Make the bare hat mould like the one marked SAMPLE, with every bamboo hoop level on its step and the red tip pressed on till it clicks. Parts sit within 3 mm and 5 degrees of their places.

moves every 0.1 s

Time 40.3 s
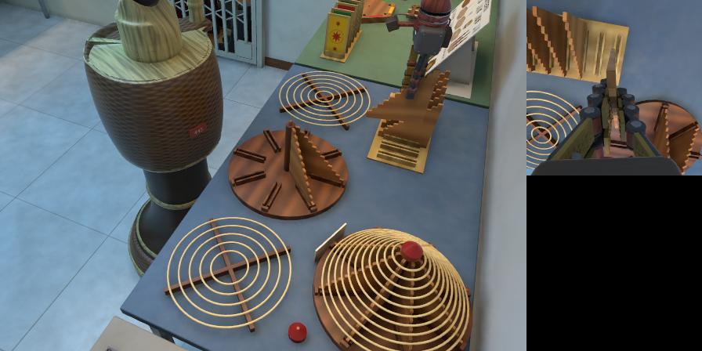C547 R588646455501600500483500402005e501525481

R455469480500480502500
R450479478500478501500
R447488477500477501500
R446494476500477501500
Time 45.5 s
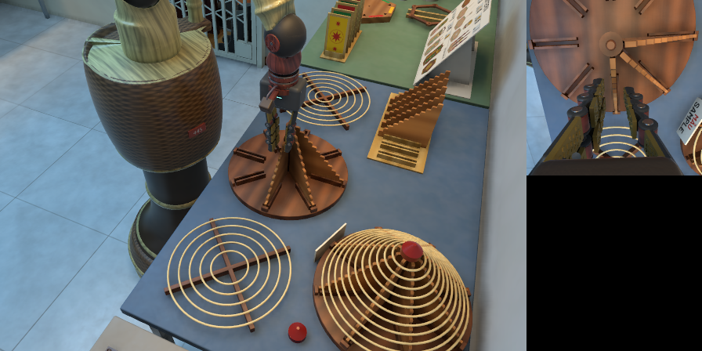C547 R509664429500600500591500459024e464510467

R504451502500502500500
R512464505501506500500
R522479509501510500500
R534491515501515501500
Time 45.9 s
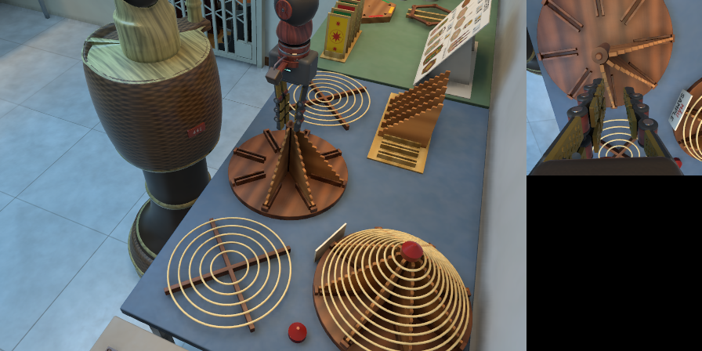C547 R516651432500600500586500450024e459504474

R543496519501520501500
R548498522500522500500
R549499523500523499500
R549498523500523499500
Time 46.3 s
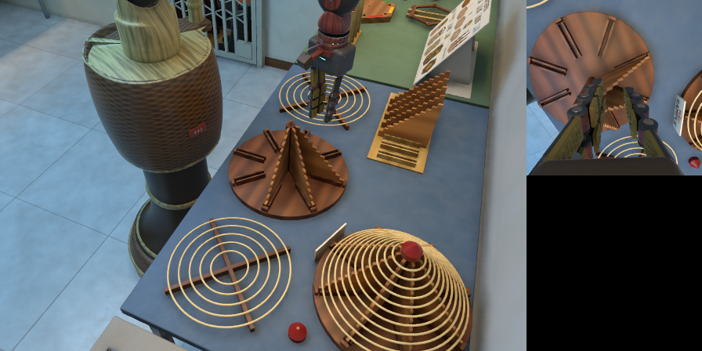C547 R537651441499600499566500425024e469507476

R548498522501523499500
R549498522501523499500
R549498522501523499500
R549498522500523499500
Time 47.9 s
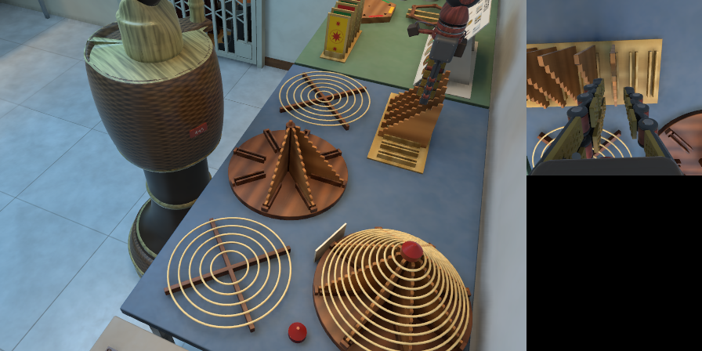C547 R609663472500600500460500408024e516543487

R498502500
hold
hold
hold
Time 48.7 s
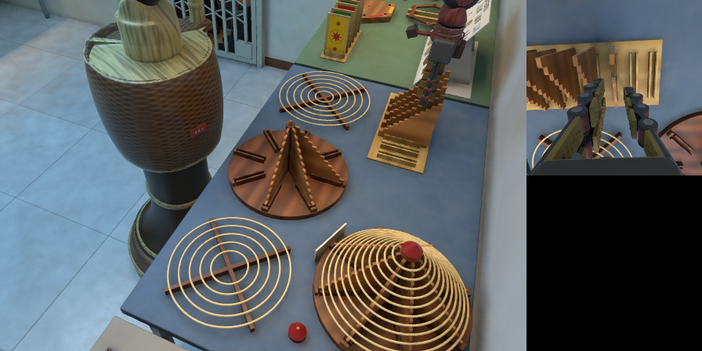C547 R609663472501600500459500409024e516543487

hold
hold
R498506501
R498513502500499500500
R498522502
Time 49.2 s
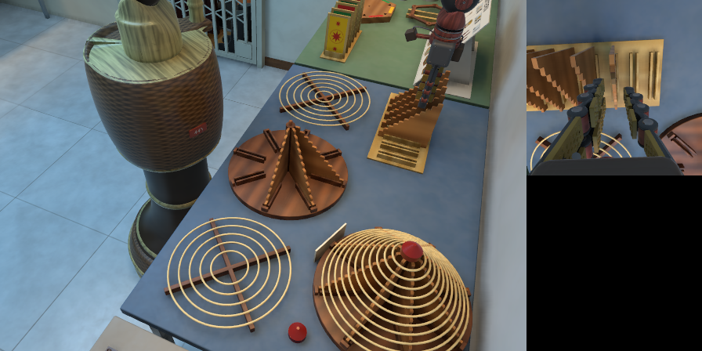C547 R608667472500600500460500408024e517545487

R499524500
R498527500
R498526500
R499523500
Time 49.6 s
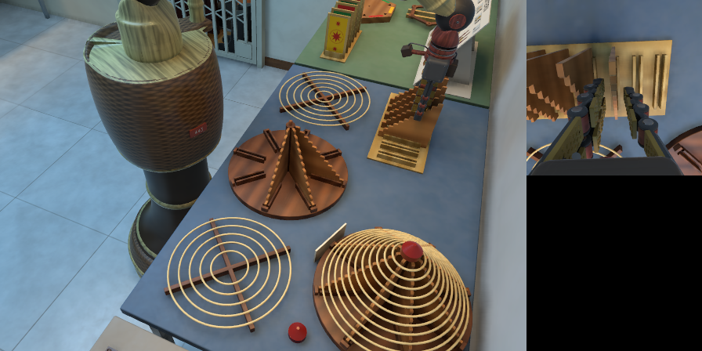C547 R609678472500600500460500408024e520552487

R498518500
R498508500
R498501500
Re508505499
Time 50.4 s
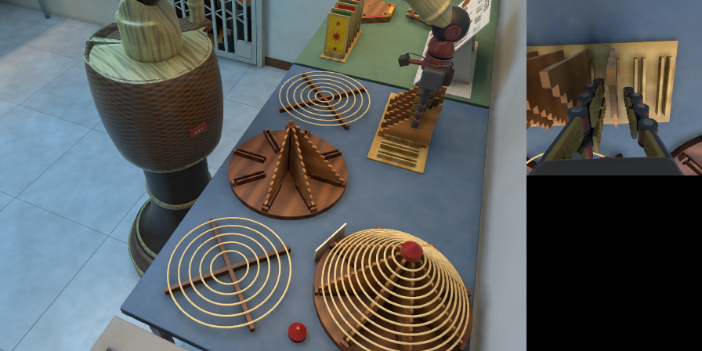C547 R608683472500600500460500408024e521554487

hold
hold
hold
hold
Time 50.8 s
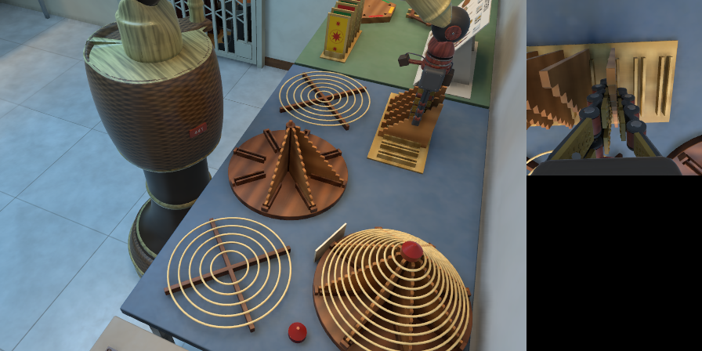C547 R608683472500600500460500408006e521554487

R499498500
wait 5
R498498501
hold
hold
hold
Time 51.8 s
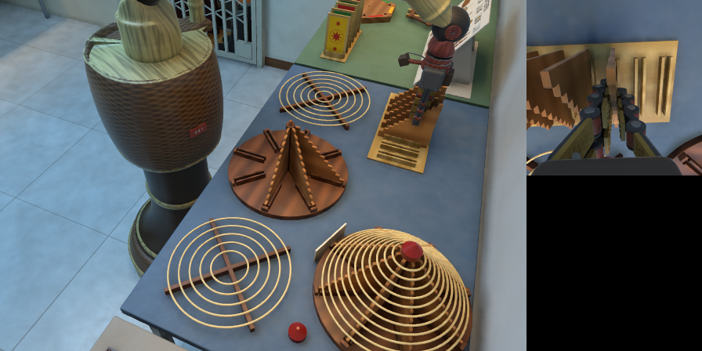C547 R608683472500600500460500408005e521554487

R497487500
R496476500
R495465499
R492463498500499500500
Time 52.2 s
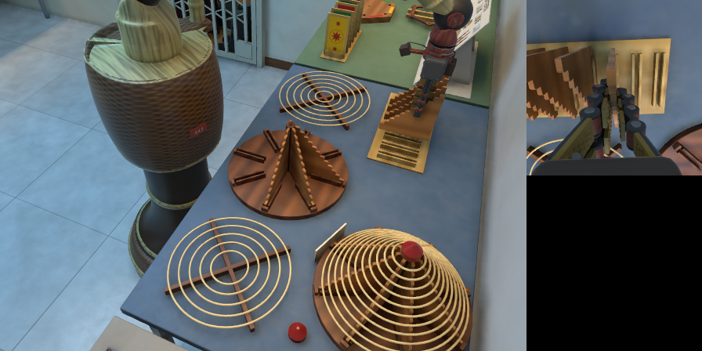C547 R607674472501600500460500408005e519549487

R487457496500497500500
R481452494500496501500
R475448492500495501500
R471447491500495501500
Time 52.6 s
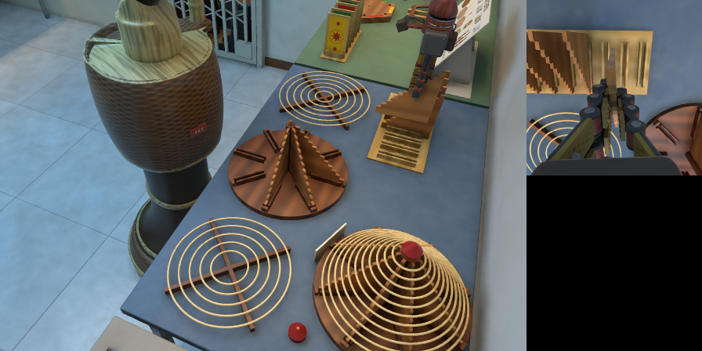C547 R599655469501600499466500406005e510534487

R468448491500495501500
R467451490500494501500
R462457488500492501500
R456464486500491501500
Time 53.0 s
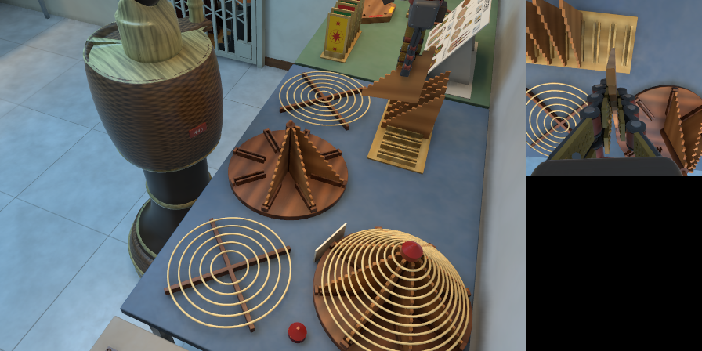C547 R585636465501600499475500403005e495519486

R449475484500491501500
R445484483500490501500
R444493482500489501500
R444496482500489501500
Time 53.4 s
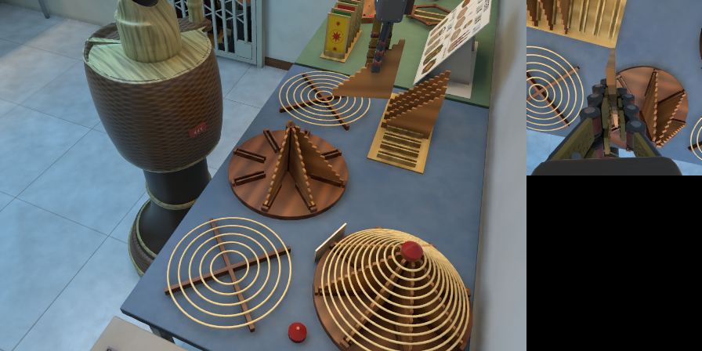C547 R563631458501600500490500401005e478507485

R443499482500489501500
R443498482500489501500
R443499482500489501500
R444498481499489501500
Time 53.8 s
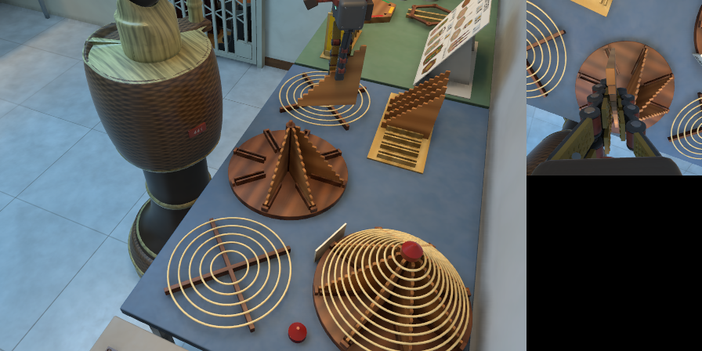C547 R540631450501600500505500400005e463500485

R443499482499490501500
R443498482500490501500
R443499482500489501500
R443499481500489501500
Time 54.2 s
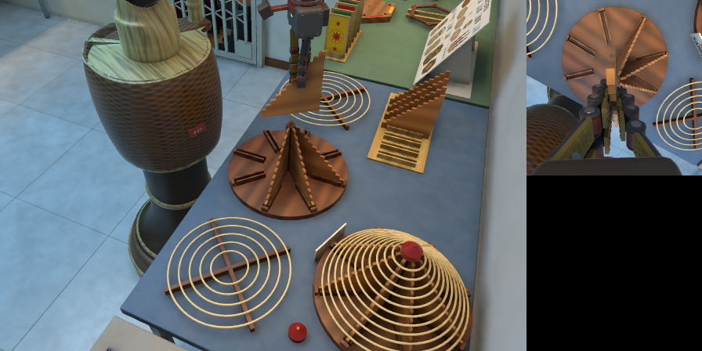C547 R517631443501600501520500402005e449496486

R444499481499489501500
R445498482499489501500
R451499485499491501500
R460501488499493501500
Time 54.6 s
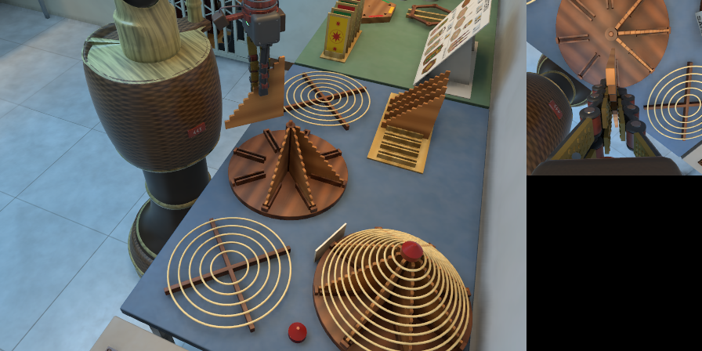C547 R496631436501600500534500406005e437493489

R476510492499495501500
R489521496500497501500
R499533499
R504541501
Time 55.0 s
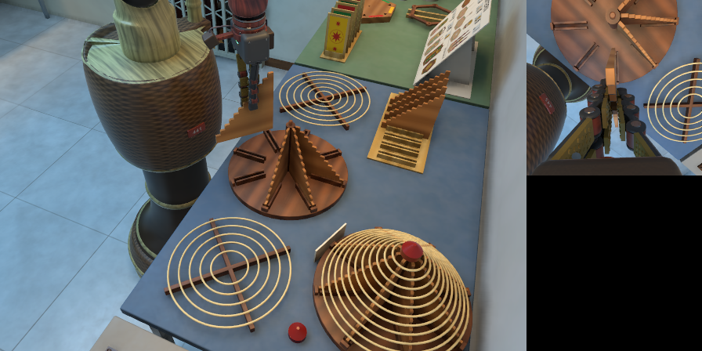C547 R492642435500600501537501407005e440495485

R506545503
R506545503
R505544503
R505543503
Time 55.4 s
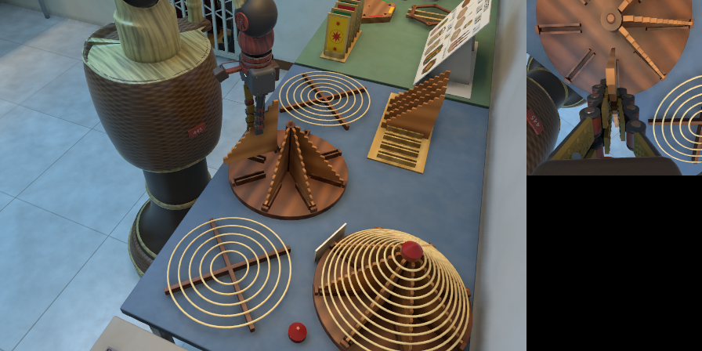C547 R495661436500600501537501407005e452503475

R504536502
R503527502
R501514501
R499504501
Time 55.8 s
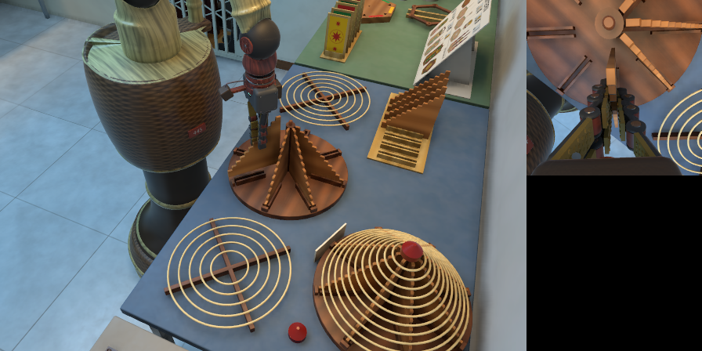C547 R497671436500600501537500407005e460509469

hold
hold
R504502502
R509505503
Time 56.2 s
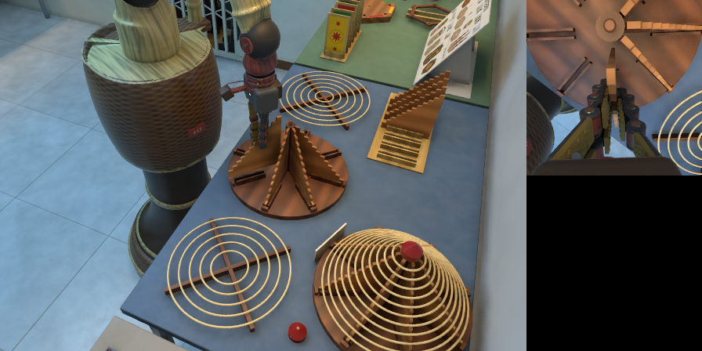C547 R498672437500600500537500407005e461510469

R509508503
R506509502
R501511502
R498511501500501500500
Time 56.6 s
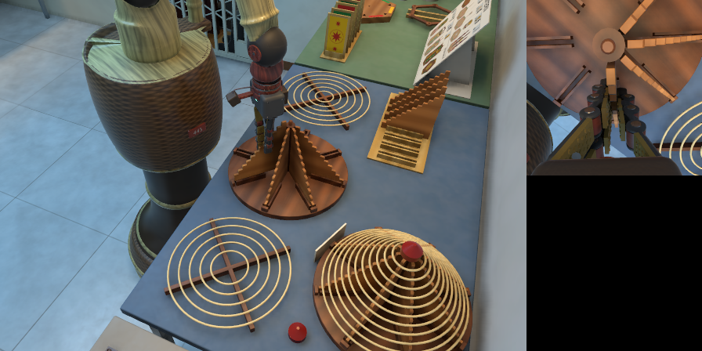C547 R501677438500600501537501407005e465513467

R498510500
R499509500
R499505500
R499501500
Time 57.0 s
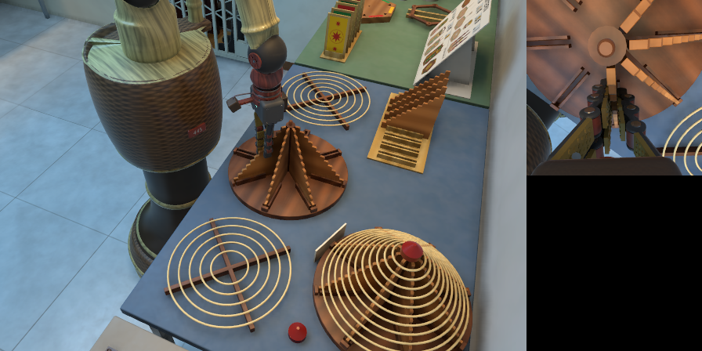C547 R501680438500600501536501407005e467515465

hold
hold
R498499500500500500518
hold
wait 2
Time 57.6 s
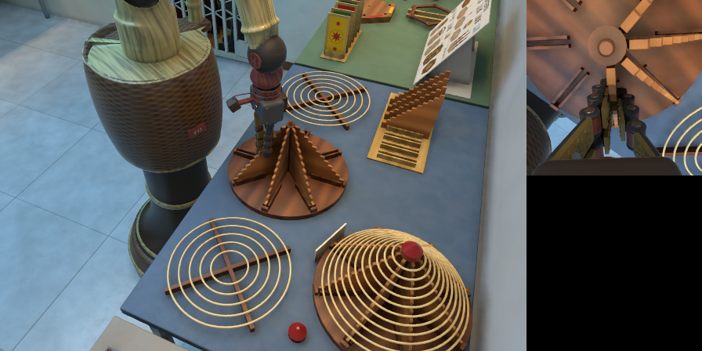C547 R501680438500600500536501407007e467515465

hold
hold
hold
hold
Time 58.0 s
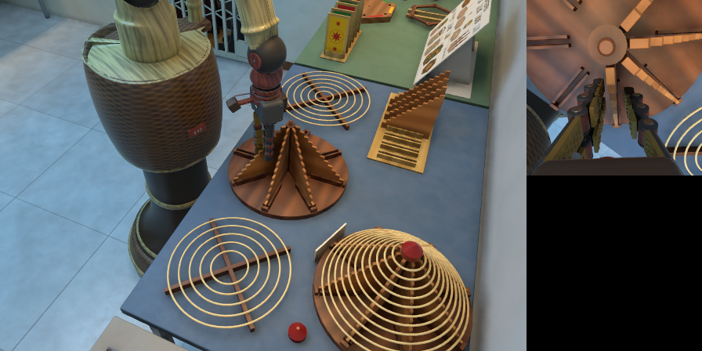C547 R500680438500600500536501407024e467515465

hold
hold
R499487500
R499474500
R499458500
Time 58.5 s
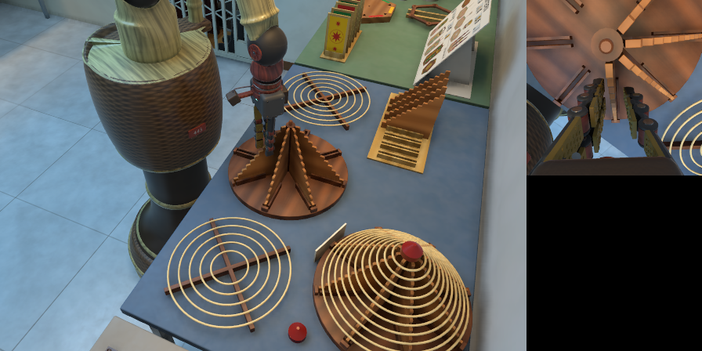C547 R501674438500600500536500407024e465512467

R498449501
R499446500
R501451502
R509466504500502500500
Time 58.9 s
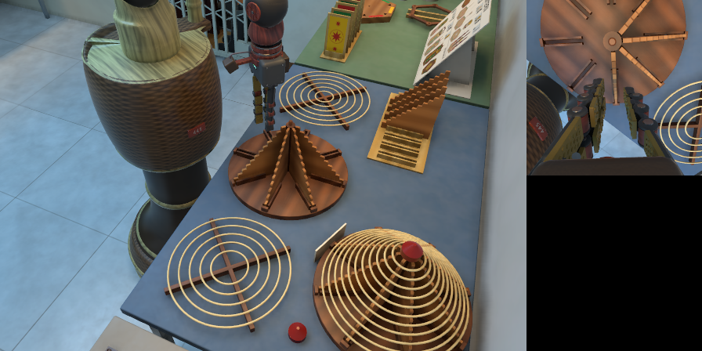C547 R501653438500600500536499407024e452502477

R520480508500504500500
R534492514501507501500
R546497518501509500500
R551499522501510500500
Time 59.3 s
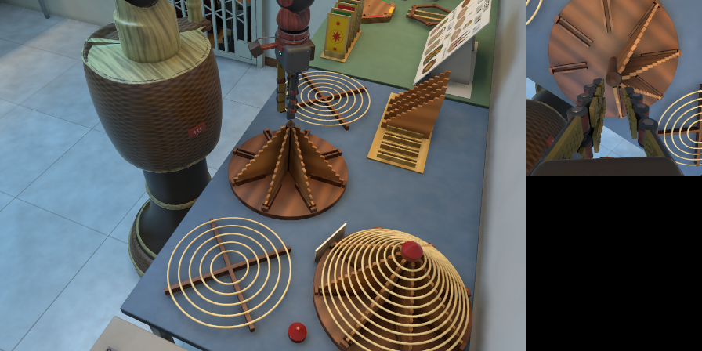C547 R517651444500600500526500403024e457502480

R552499523500511499500
R552498522500511499500
R551498522501511499500
R552498522501511499500
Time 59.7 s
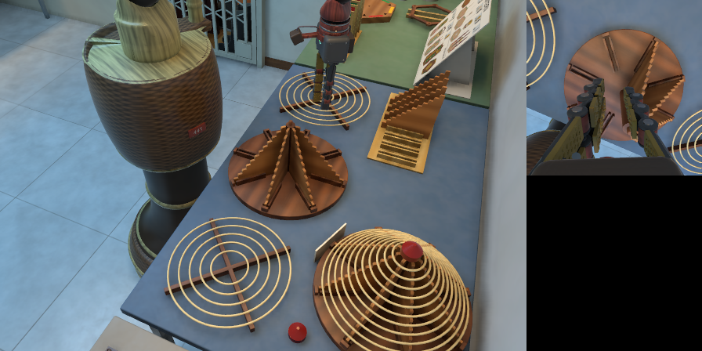C547 R539650453499600499510500401024e469506482

R552499522501511499500
R553499522501510499500
R552499522500510499500
R552498522500511498500
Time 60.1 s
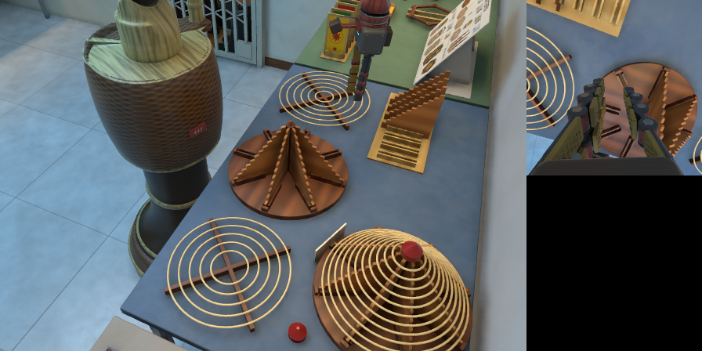C547 R561651462499600499495499400024e483512484

R552498522500511498500
R552498521501511499500
R552498521501511499500
R552498521500511499500
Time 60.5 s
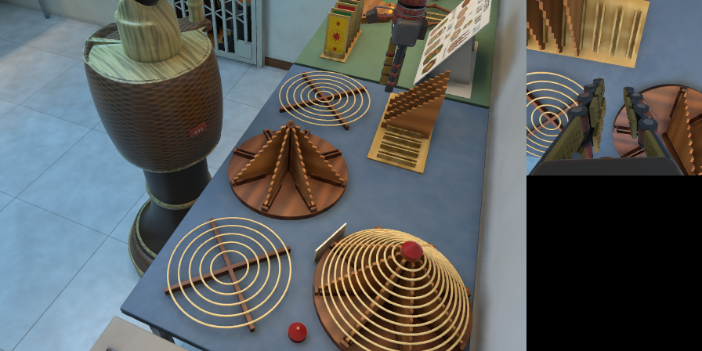C547 R584651471499600500479499402024e496521488

R551498522500511499500
R551499522500510499500
R550502521500510498500
R542513518500509498500
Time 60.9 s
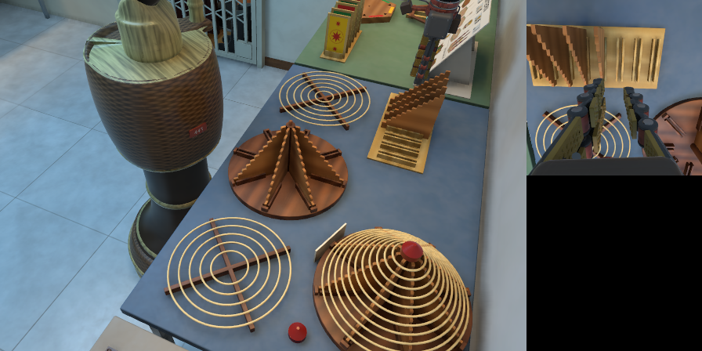C547 R606652480499600499465499406024e510534492

R531524513500507499500
R517528507501504499500
R507523503
R500512500
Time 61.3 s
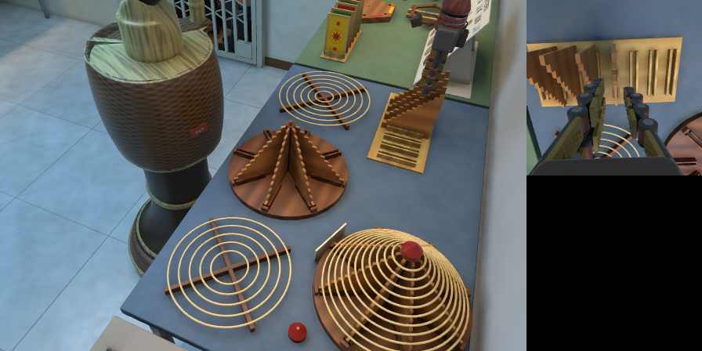C547 R613663482499600500460499408024e518546493

hold
hold
hold
hold
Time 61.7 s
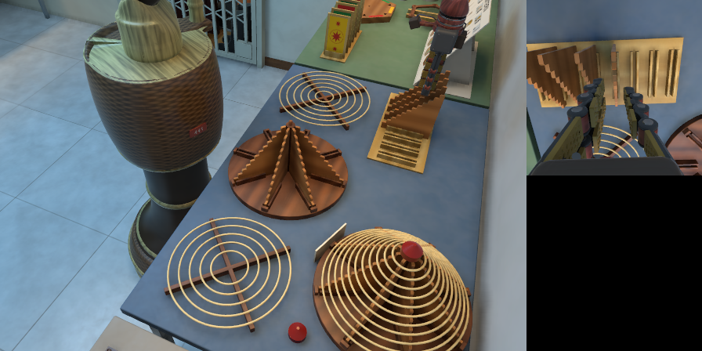C547 R613663482500600500460500408024e518546493

hold
R499506499
R498514499499500500500
R498522499
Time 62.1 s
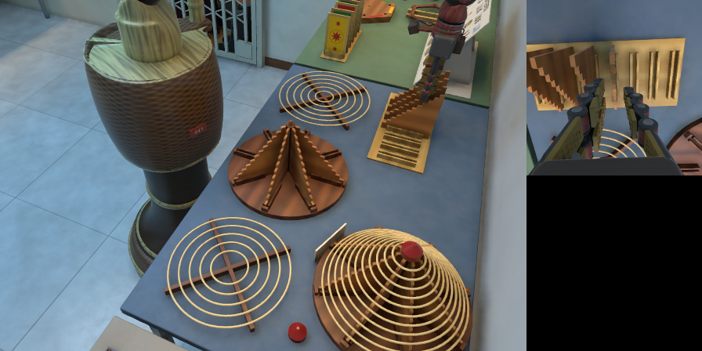C547 R613667482500600499460499408024e519548493

R499524500
R498528500
R498528499
R498524499
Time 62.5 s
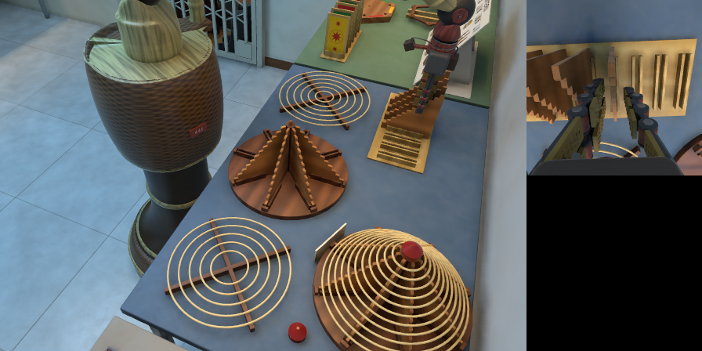C547 R613680482499600499460499408024e522555492

R499517500
R498508500
hold
R499497500
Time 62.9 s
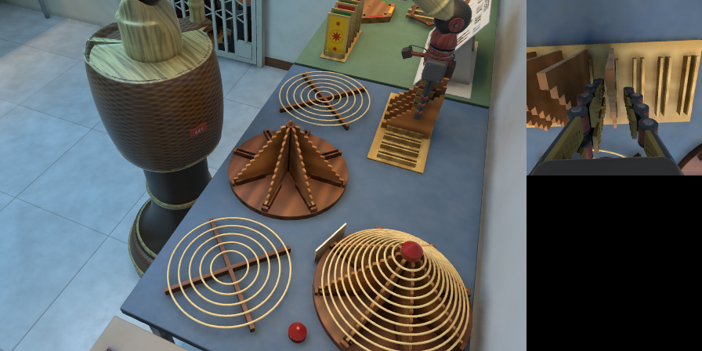C547 R613683482500600499460499408024e523558492

R499498500500501500476
Re506505499
hold
hold
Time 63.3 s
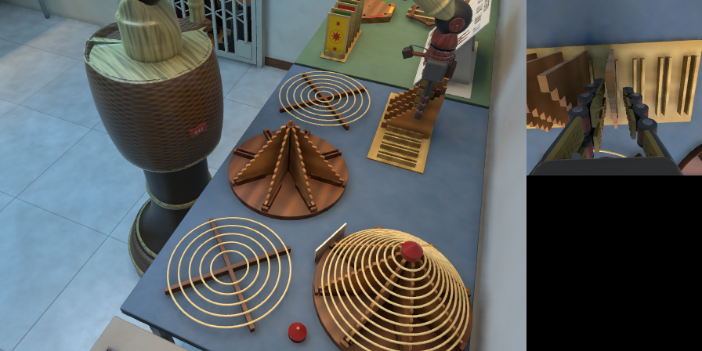C547 R613684482500600499459499409020e524558492

hold
hold
hold
hold
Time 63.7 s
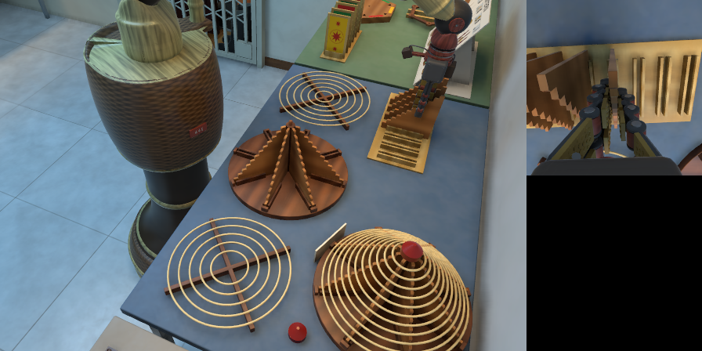C547 R613684482500600499459499409006e524557492

hold
hold
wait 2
R497487501
R494476502
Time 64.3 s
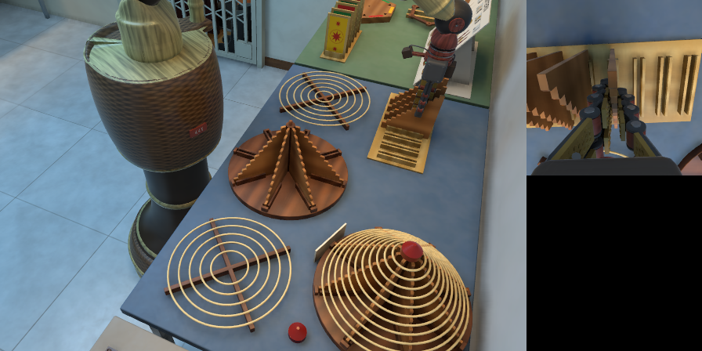C547 R613683482500600499459499409005e523557492

R489466505
R481463508
R471461513
R463461516
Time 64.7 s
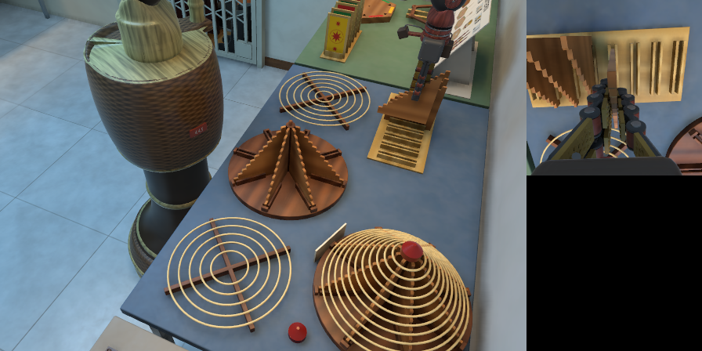C547 R606669485501600499459499409005e516542494

R461463517
R463466514
R468472506
R472479497
